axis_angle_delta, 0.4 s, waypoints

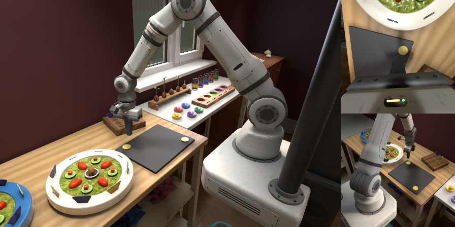R 539 177 900, -1 0 -100, 93 37 -1, 0. Base. Camera -101 689 1406, 56 -69 -45, -77 -64 3

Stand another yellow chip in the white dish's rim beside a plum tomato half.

position: 11.4 -10.6 -0.3; rotation: 0.00 0.00 -1.00 19.5; gripper: 0.0
base: 0.0 0.0 0.0
